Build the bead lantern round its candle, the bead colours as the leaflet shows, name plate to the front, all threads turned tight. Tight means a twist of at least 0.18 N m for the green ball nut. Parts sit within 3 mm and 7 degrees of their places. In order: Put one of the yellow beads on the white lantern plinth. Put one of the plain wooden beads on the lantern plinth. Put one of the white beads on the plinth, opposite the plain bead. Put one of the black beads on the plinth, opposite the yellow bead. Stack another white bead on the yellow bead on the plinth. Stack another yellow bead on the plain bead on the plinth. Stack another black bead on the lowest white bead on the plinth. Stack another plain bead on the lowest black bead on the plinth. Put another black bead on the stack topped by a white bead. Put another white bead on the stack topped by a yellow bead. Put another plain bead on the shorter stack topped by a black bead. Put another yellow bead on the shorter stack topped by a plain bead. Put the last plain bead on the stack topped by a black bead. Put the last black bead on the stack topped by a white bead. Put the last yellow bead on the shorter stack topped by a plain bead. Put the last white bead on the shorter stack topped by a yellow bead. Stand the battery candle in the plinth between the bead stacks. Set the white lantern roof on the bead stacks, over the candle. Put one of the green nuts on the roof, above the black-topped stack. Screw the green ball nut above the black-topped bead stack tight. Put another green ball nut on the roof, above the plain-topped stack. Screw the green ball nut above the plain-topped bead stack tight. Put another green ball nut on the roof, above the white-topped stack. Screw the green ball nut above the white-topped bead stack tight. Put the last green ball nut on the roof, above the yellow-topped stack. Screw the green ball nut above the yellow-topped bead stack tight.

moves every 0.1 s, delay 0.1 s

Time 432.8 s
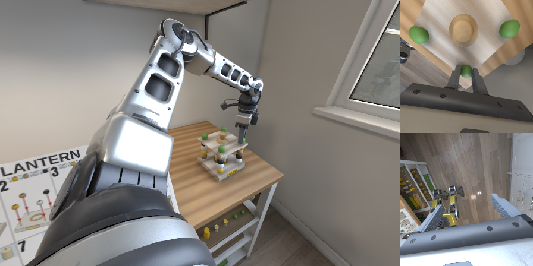C530 R599508181500600500547500412110e549480136 L542582376500600500552500585026e485499341 E562530

L500500499500545500500
L499500499500545500500
L499500499500544500500
L499500500499541500500
L499500500500538500500
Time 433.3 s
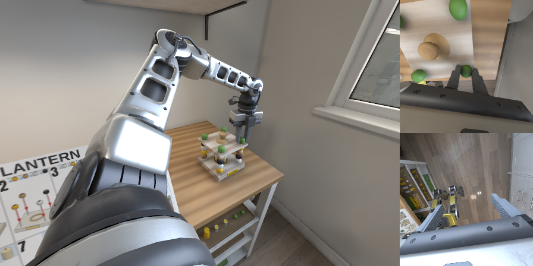C530 R599508181500600500547500412110e549480136 L542582375500600500599500510026e481504344 E562530

L499500501500533500500e495508504
L499501500500530500500
L499501501500529500500
L499501500500529500500
L498502500500529501500
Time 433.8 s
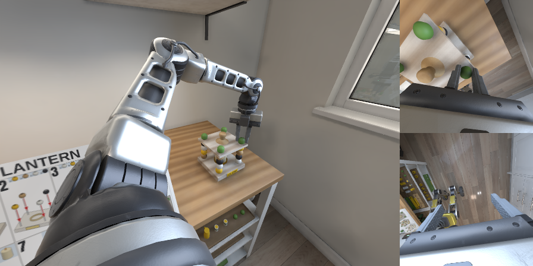C530 R599508181500600500547500412110e549480136 L542582375501600500589499454026e479507346 E562530

L498502501501529501500
L498502502500529500500
L498503502500529500500
L498503502501529500500
L497504502501528501500
